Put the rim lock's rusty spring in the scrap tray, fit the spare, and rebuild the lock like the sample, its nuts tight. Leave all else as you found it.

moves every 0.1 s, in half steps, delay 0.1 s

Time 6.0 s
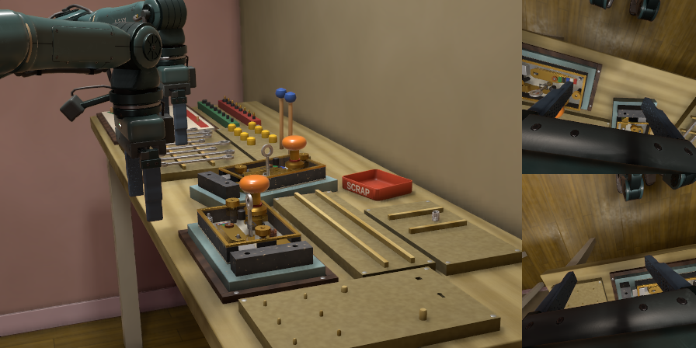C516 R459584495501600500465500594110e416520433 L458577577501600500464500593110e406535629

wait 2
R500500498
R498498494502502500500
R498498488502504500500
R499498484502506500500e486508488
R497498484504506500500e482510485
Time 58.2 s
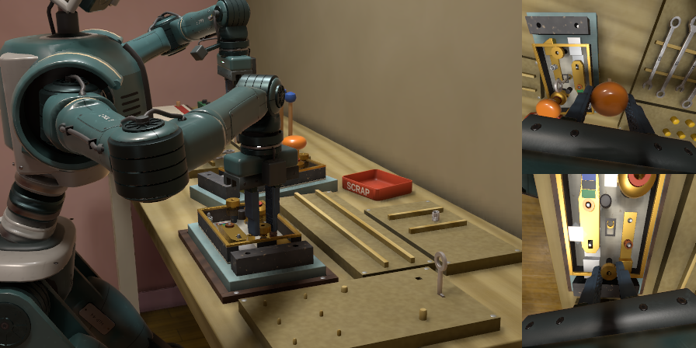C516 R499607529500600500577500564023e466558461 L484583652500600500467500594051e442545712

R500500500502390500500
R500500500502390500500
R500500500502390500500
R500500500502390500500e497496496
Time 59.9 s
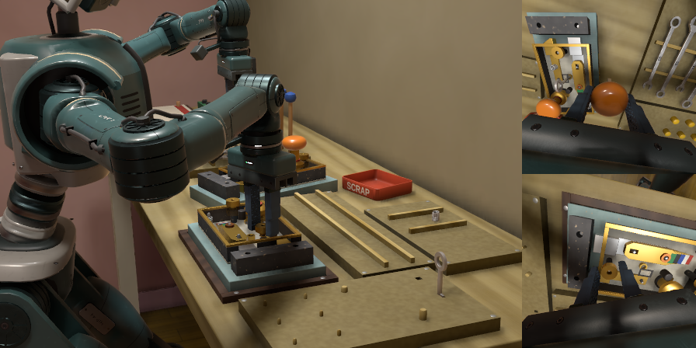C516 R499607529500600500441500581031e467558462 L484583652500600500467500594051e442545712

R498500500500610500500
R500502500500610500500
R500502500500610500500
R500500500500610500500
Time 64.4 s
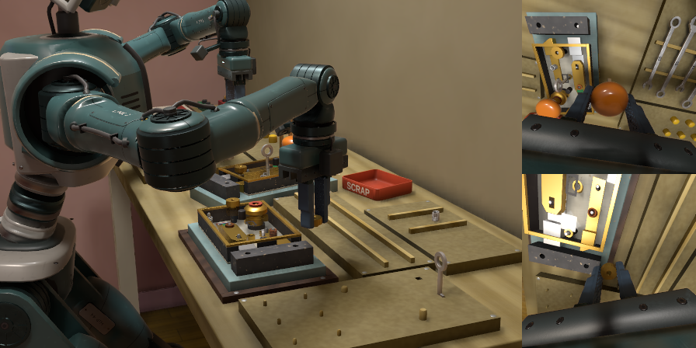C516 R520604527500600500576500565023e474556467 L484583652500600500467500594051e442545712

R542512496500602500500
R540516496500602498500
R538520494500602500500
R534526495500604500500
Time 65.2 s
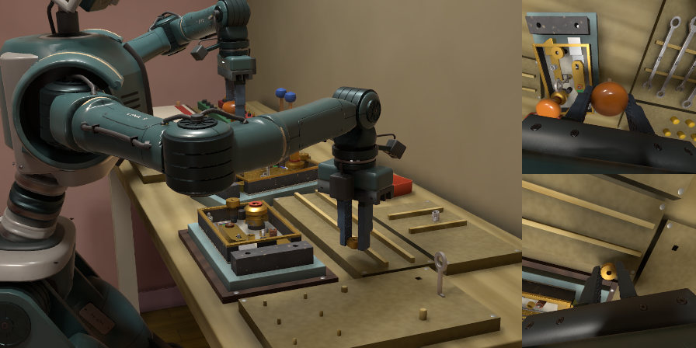C516 R534613525500600500568500427023e480560472 L484583652500600500467500594051e442545712

R502512500500538500500e500500500
R500504500500518500500
hold
hold
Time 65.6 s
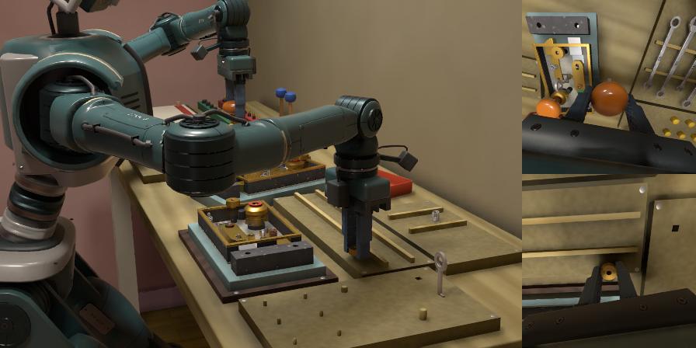C516 R535616525500600500547500412023e480560472 L484583652500600500467500594051e442545712

R500500500500500500500
hold
R500504500
R500510500
R500512500
R500512500
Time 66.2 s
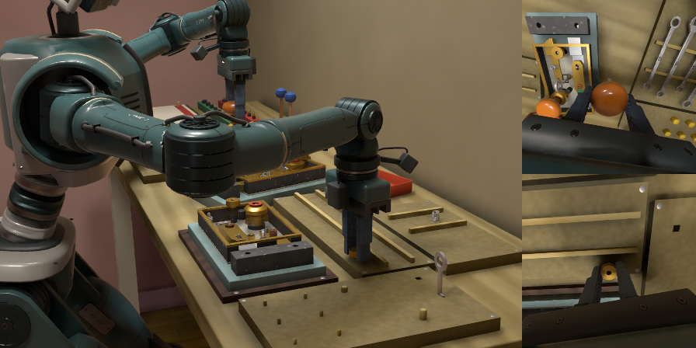C516 R535617525500600500547500412023e480560472 L484583652500600500467500594051e442545712

R500510500
R500500500
hold
hold
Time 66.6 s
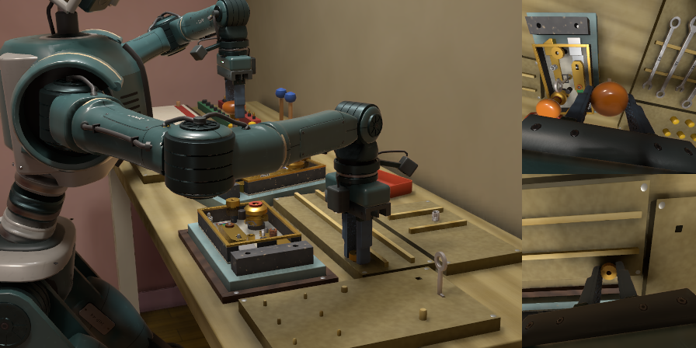C516 R535618525500600500547500412023e480561472 L483583652500600500467500594051e442545712

hold
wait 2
R500500500500500500513
hold
hold
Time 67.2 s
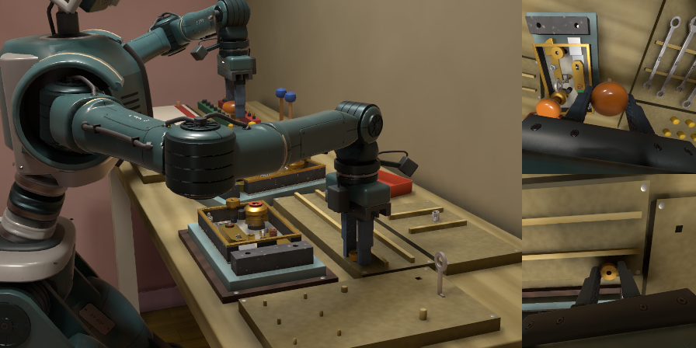C516 R535618525500600500547500412033e480561472 L484583652500600500467500594051e442545712

hold
hold
R500496500
R500492500
R498488500
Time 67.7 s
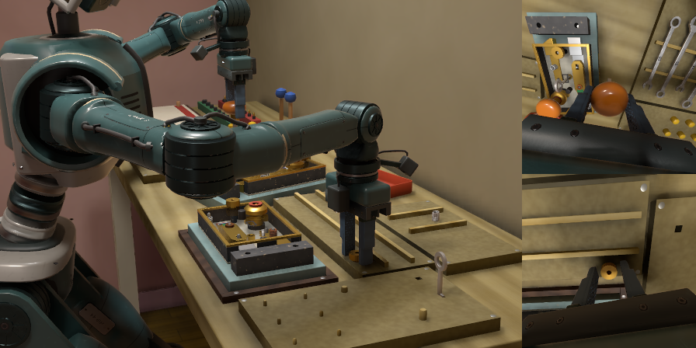C516 R535618525500600500547500412036e480561472 L484583652500600500467500594051e442545712

R498482500500502500500
R496472503500508500500
R491464508500518500500
R472458524500534500500
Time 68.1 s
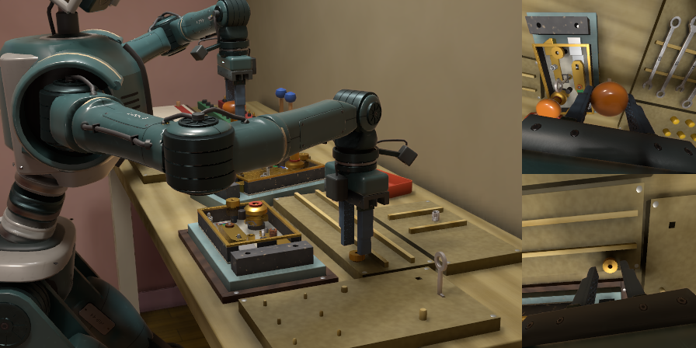C516 R534613525500600500543500410036e480559472 L484583652500600500467500594051e442545712

R451458540498550500500
R435466554498560500500
R425478562500564502500
R421486565500566502500
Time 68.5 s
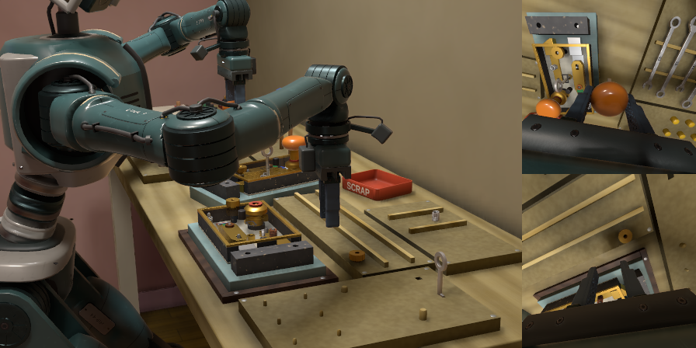C516 R523604535501600500506500400036e481557472 L484583652500600500467500594051e442545712

R422488567500566500500
R422490567500566500500
R422492567500566500500e529484535
R422494567500568502500
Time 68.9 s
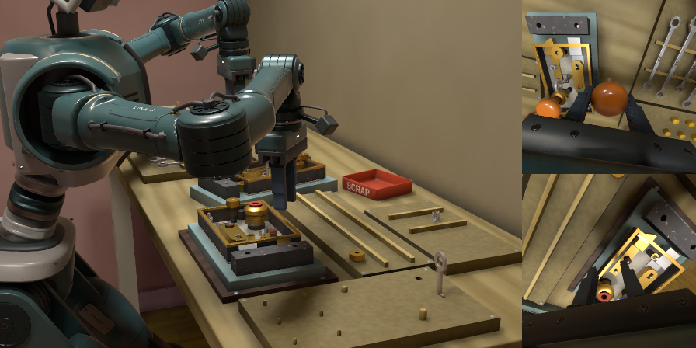C516 R506602550501600500457500409036e485556477 L484583652500600500467500594051e442545712

R421496565500568502500
R430500559500562500500
R443506550500556500500
R462512532500542500500
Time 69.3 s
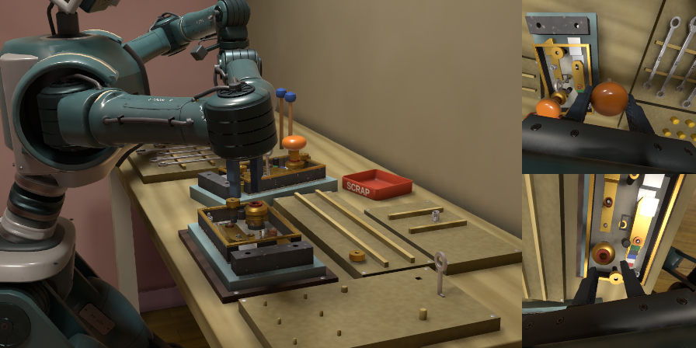C516 R489601564501600500421500439036e493553487 L484583652500600500467500594051e442545712

R479514516500526500500
R493508505500512502500
hold
R500500500
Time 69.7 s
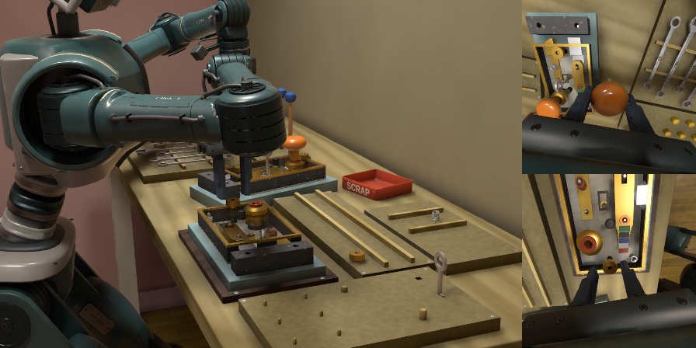C516 R485603567500600500411500454036e496553493 L484583652500600500467500594051e442545712

hold
R500502500500502500500
R498504502500506500500
R495508503500510500500
R496516503
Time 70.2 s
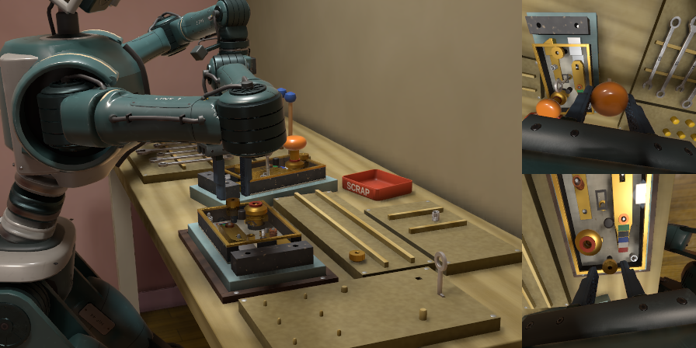C516 R485604568500600500410500456036e496554493 L484583652500600500467500594051e442545712

R498522500
R500518500
R500510500
hold
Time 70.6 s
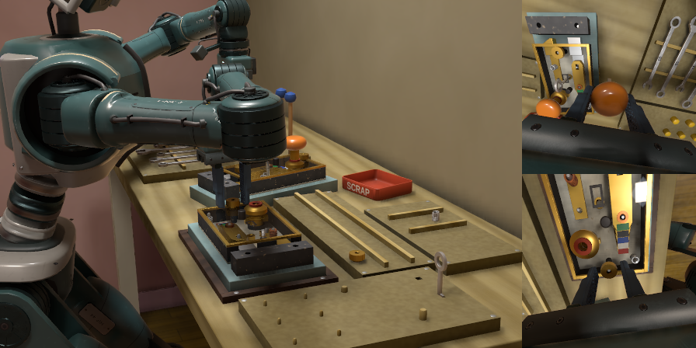C516 R485608568500600500409500458036e496556493 L484583652500600500467500594051e442545712

R500502500
R500500500500500500476
R500500500
hold
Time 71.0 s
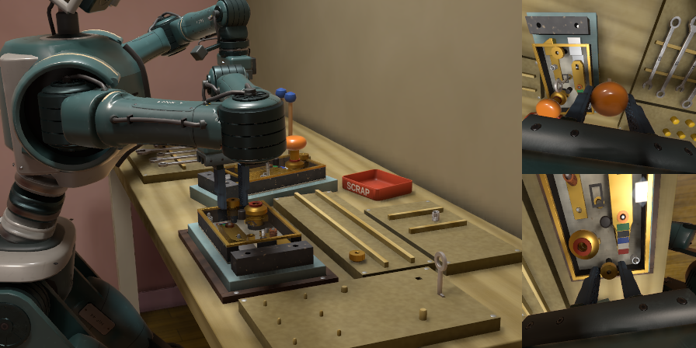C516 R485608568500600500409499458030e496556493 L484583652500600500467500594051e442545712

hold
hold
R500500500500496498500
R500500500500492500500
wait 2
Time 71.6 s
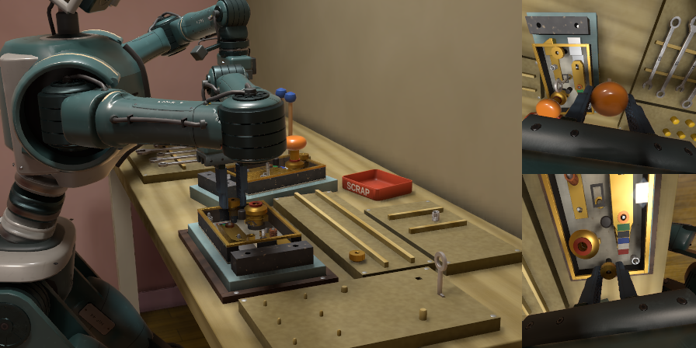C516 R485608568500600500410500456023e496556494 L484583652500600500467500594051e442545712

R500500500500452500500
R500500500500406500500
R500500500500390502500
R502500500500390502500e500498498
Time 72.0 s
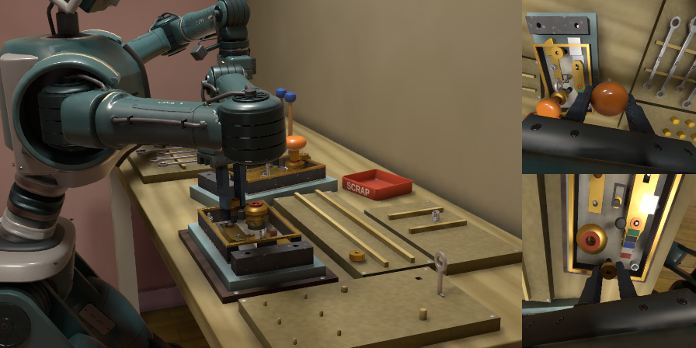C516 R484608568500600500431500428023e496557494 L483583652500600500467500594051e442545712

R502500502500390502500
R502500502500390502500
R502500502500390502500
R502500502498390502500
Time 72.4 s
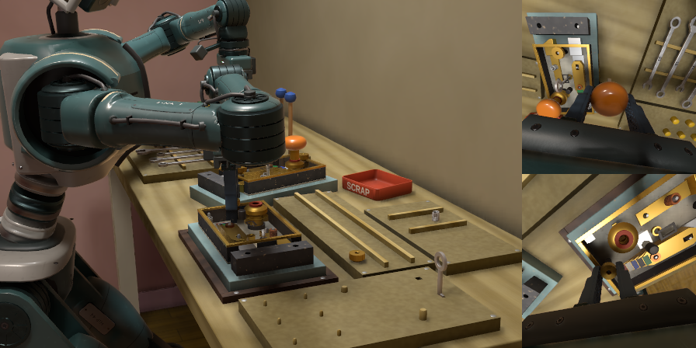C516 R484608567501600500507500400023e496557493 L483583652500600500467500594051e442545712

R503500504498392502500e503498504
R501500504500390502500
R501500504500390502500
R501500504500390502500
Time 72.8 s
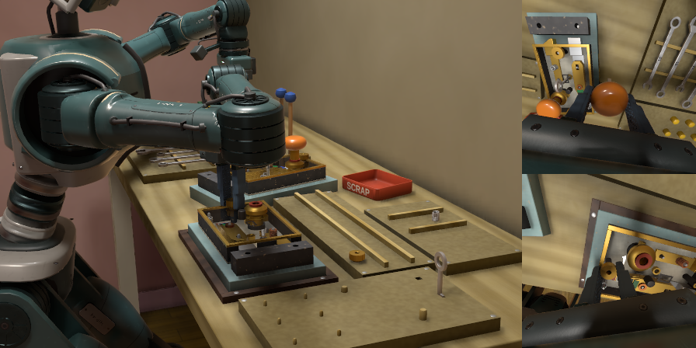C516 R484608567500600500579500438023e496557493 L483583652500600500467500594051e442545712

R501500504500390502500e502494500
R499500504500390502500
R499500504501390504500
R499500504501390504500
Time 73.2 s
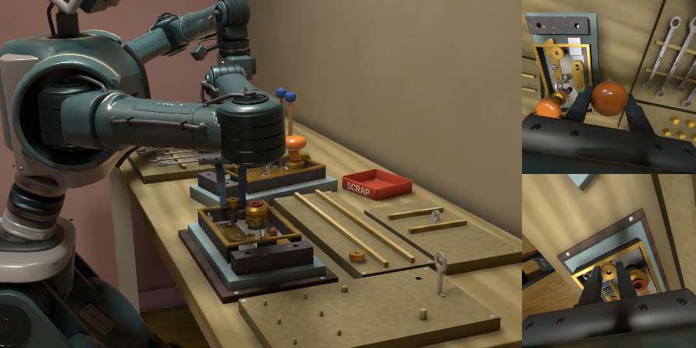C516 R485608567501600499600499506023e496557493 L483583652500600500467500594051e442545712

R497500505501390504500
R497500505501390504500e500500502
R497500505499390504500
R496500503499390504500
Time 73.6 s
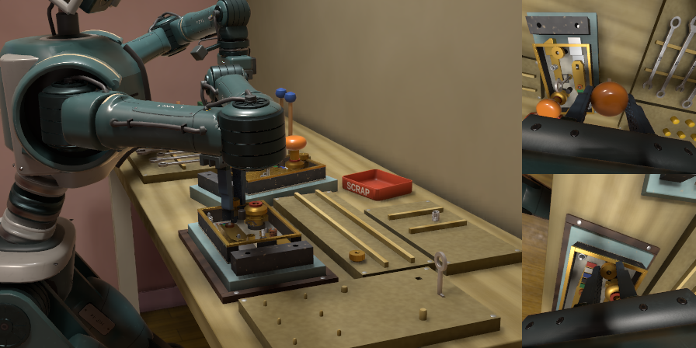C516 R485608567502600500554499584023e496558493 L484583652500600500467500594051e442545712

R496500503499390504500
R496500503499390504500e501498506
R496500503499390504500
R496500501498390502500
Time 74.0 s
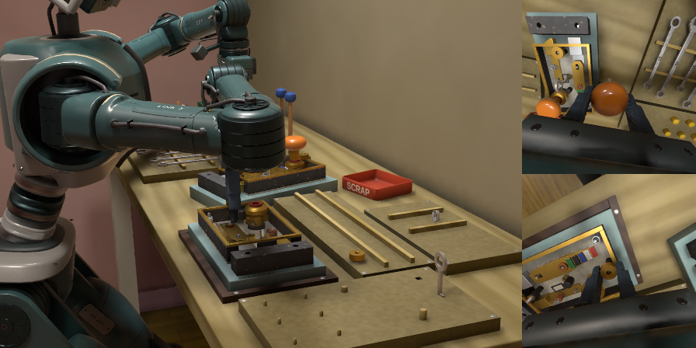C516 R485608568501600501475499597023e496558493 L484583652500600500467500594051e442545712

R496500501498390502500
R496500501496390503500
R498500500498390502500e502496508
R498500500498398502500
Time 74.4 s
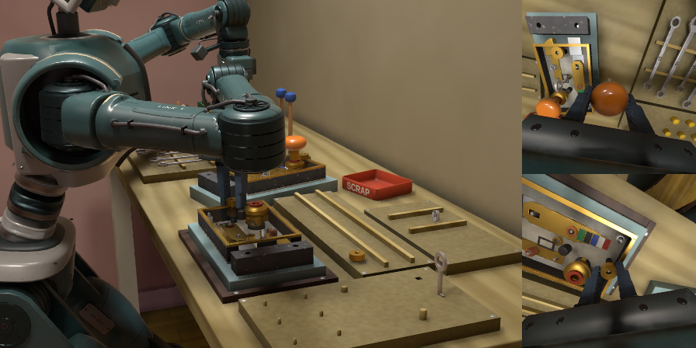C516 R485608568500600501417500555023e496559493 L484583652500600500467500594051e442545712

R498500498498436502500
hold
R498500500500496500500
hold
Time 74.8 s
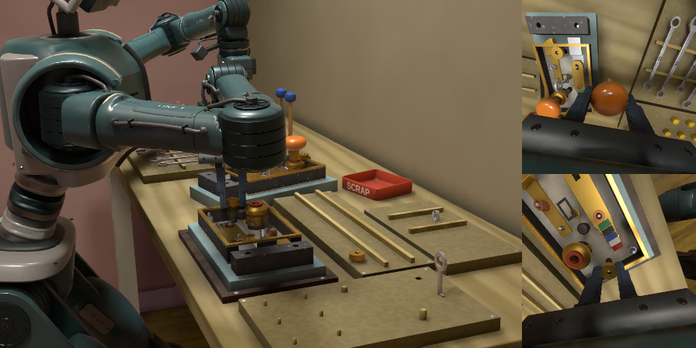C516 R485608568500600500400500499023e496559494 L484583652500600500467500594051e442545712

hold
R500500500500546500510
R500500500500594500508
R500500500500610500500
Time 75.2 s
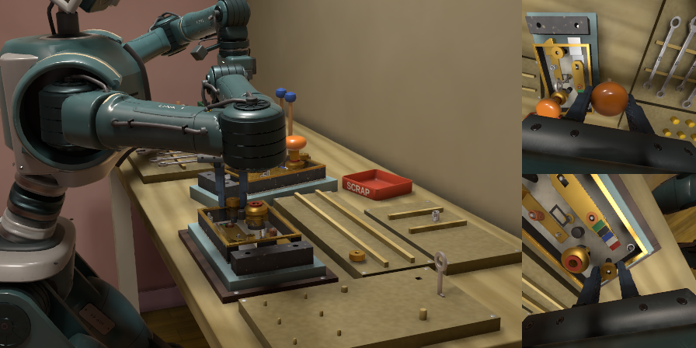C516 R485608568500600500401500512026e496559494 L484583652500600500467500594051e442545712

R500500500500610498500
R500500500500610498500e500494500
R500500500500610498500
R500500500500610500500
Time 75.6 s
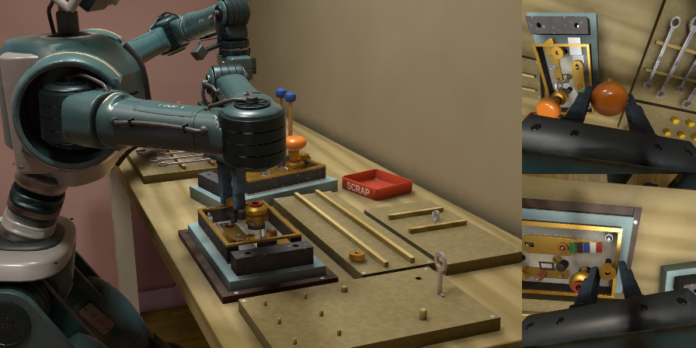C516 R485608568500600500451500587031e496559494 L484583652500600500467500594051e442545712

R500500500500610500500
R500500500500610498500
R500500500500612498500e500492498 Le498500500
R500500500502610498500
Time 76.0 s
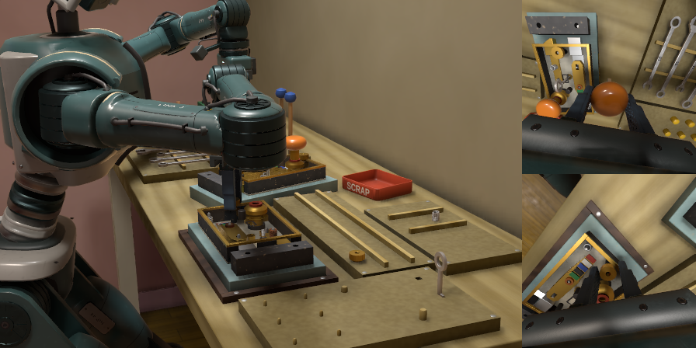C516 R485608568500600500532500595031e496559494 L484583652500600500467500594051e442544713

R500498498502610498500
R500498500500610498500
R500500500500610500500
R500502500500610500500
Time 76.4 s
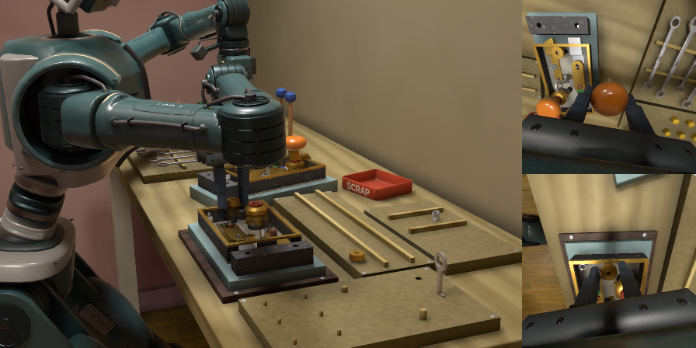C516 R485608568500600500587500549031e496557493 L484583652500600500467500594051e442544712

R500500500500610498500
R500500500500610498500e500494502
R500500500500610498500
R500500500500610498500
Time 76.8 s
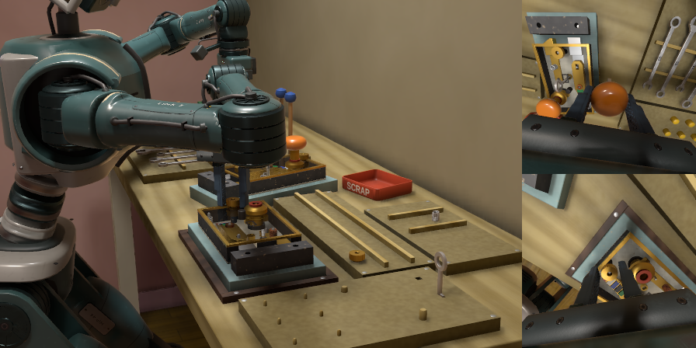C516 R485608568500600500595500469031e496557493 L484583652500600500467500594051e442544712

R500500500500610498500
R500500500500610498500
R500500500502610498500e500494498
R500500500502610498500
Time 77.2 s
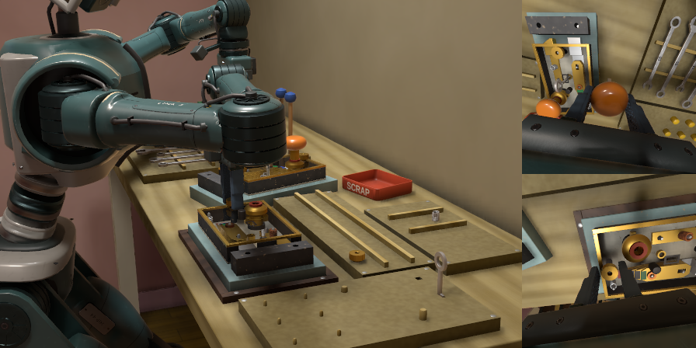C516 R485608568500600500531500405031e496557494 L484583652500600500467500594051e442544712

R500500500500610500500
R500500500500610500500
R500500500500610498500
R498500498500610498500e500494498
